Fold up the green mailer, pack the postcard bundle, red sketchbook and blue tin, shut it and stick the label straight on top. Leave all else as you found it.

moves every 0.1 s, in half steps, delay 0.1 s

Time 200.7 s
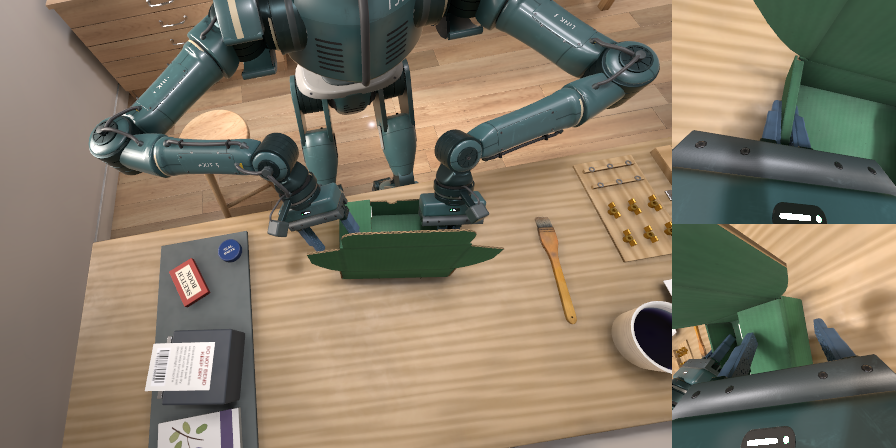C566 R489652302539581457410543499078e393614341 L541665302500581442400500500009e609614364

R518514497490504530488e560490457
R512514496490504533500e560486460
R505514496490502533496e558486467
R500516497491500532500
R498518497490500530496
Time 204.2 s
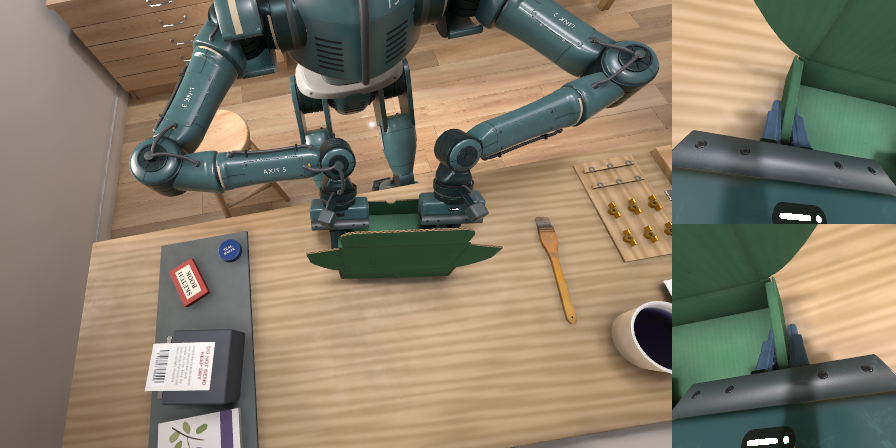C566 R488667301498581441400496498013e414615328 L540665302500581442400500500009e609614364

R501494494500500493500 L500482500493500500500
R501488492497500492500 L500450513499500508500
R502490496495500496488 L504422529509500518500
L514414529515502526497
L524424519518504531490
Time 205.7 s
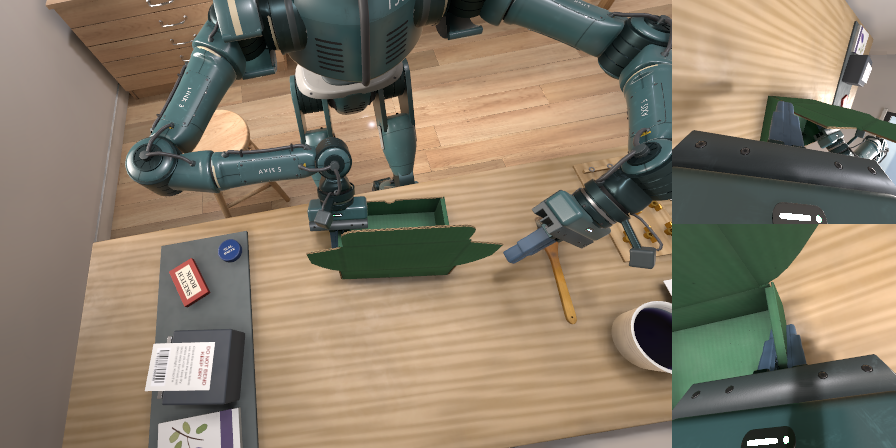C566 R488665300501581441400500498009e412615329 L558637289435571472426432500000e620612376

L438508527502502516500
L465504559498498521500
L468504564492492523500
L451502552487484522500
L436502528483476518500e521504537
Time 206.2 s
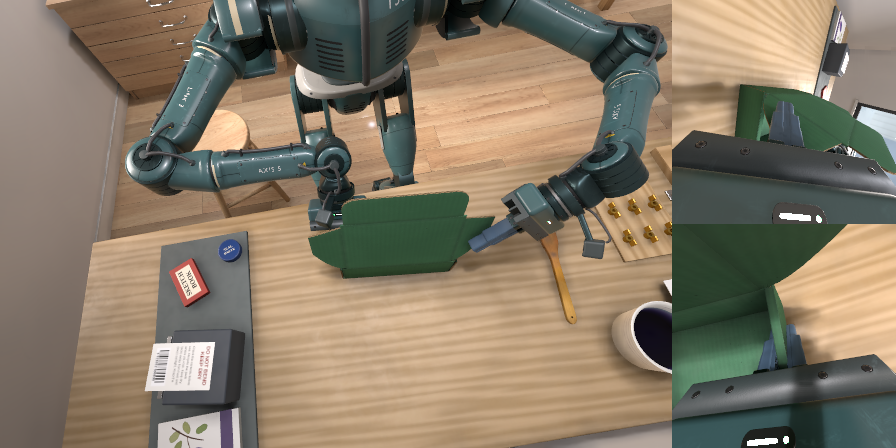C566 R488665301503581441400500496009e412615329 L545638298424557468440420500000e621618379

L433504508482472513500e508498514
L435502487483474508500e492500486
L443502468484478505500e480504467
L447506460490486503500e473504455
L455512461
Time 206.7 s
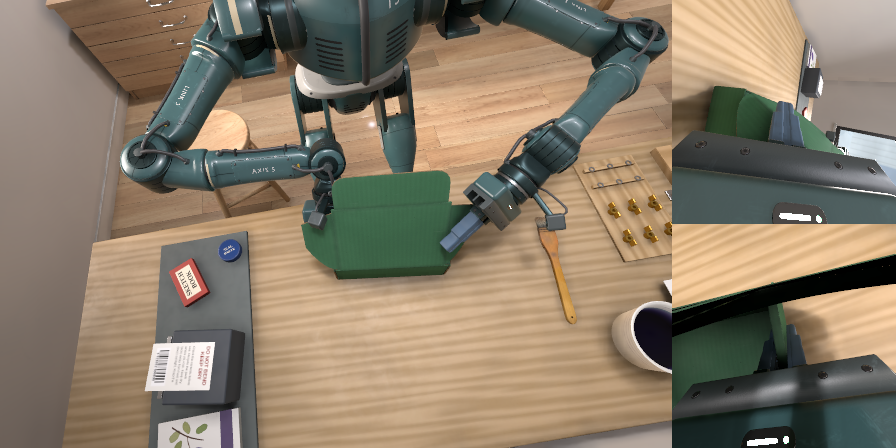C566 R485665300501581442400501500009e410615330 L533636295430544443447415501000e623618382

L462514473
hold
L469518498
hold
hold
L479518528504504499500
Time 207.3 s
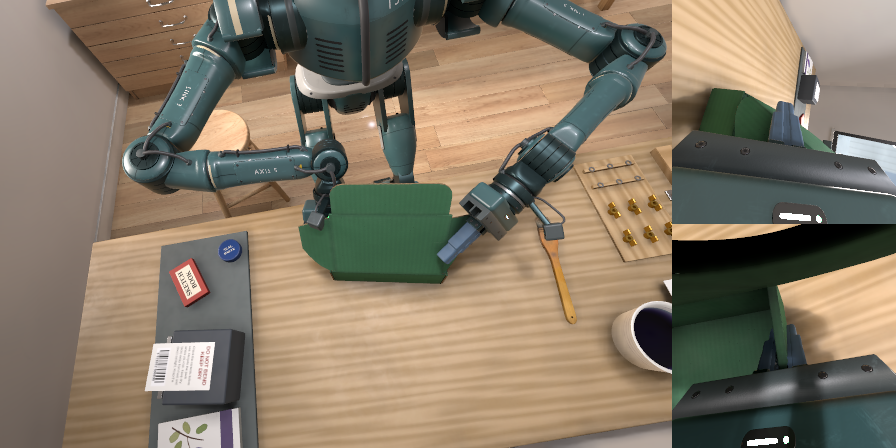C566 R485665300498581442400500503009e411615329 L532636291431543442447415500000e620618378

L489518556505506496510
L496516561505506486507
R516498498498498501515 L499516548507506472510
R511494494496506501500 L505520534507502462500
R504484499494508502500 L514510522503500460506
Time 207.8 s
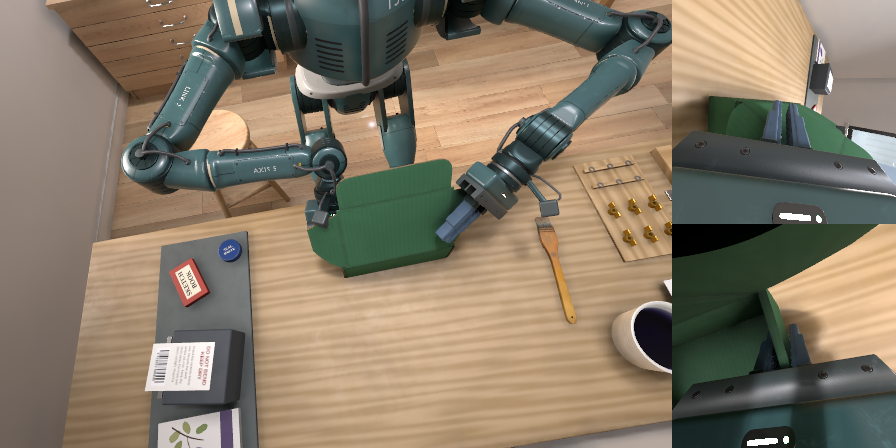C566 R488665300504581441400501495020e410615329 L534638302435553445437423500010e624616384

R499456516501504494500 L517508520501500462500
R494428529511502484497e474466509 L514514519501500462505
R486416531516500478500e446460521 L513518520501500462500
R478422521518498471494e436468535 L513522520501500462505
R466444501519496468500 L514526519501498462500
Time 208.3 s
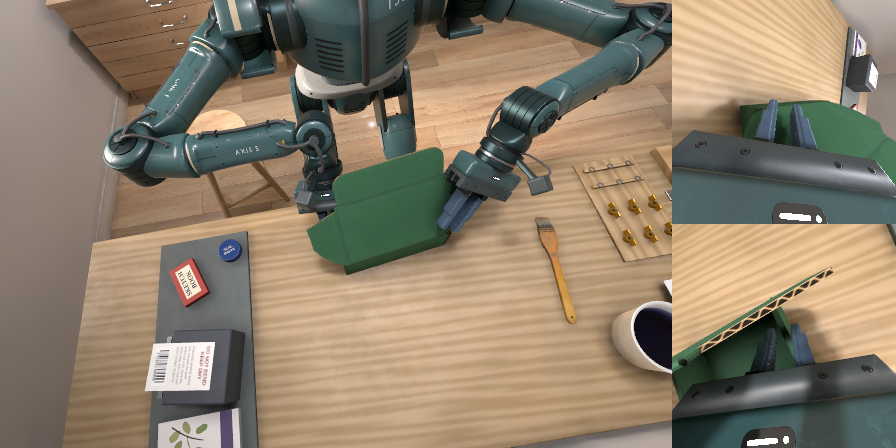C566 R486650306513583446401513497017e406609331 L537641307456572446415448500023e623610381

R455462484518494467494 L513530518501498462503
R448472474516494465500 L511534514501500462500
R448474471516496465500 L509548516501500462500
R452476469516496465500 L508566507502500463500
R457478463516494465491 L503578498504500465500
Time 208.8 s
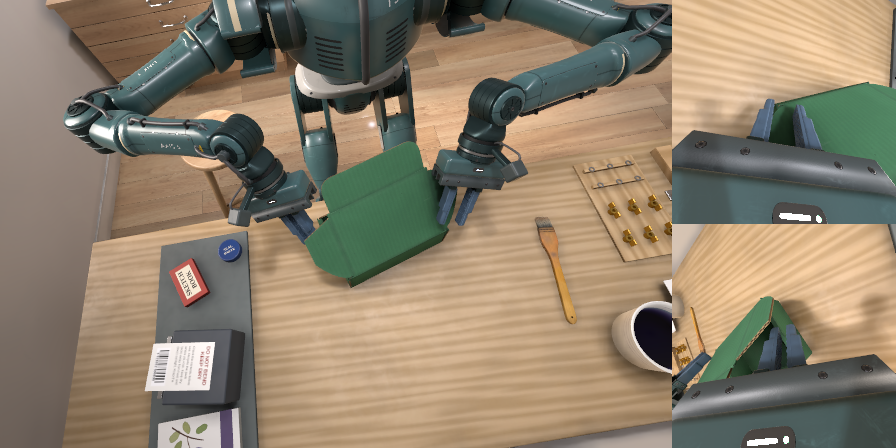C566 R474640301541582460410543497009e384608348 L540648312482581444402478500027e619607374

R471482449514492465500 L501570494503500468500
R490490437512492466500 L502562496501500472473
R523502435513492470500 L502546496500500483500
R550508447509492476500 L502528499498500491500
R557510492506496481500
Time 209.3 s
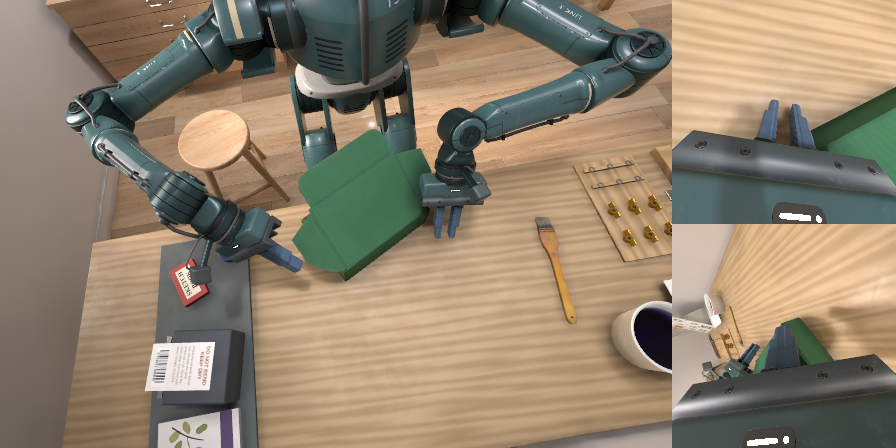C566 R472637287566570474427568498000e381611353 L540661311498584446400497500012e612610366

R548508537502500483500 L502514499
R539502561498502481500
R537502562496506478500
R543504547490514480500
R553502530487522482500e498502501
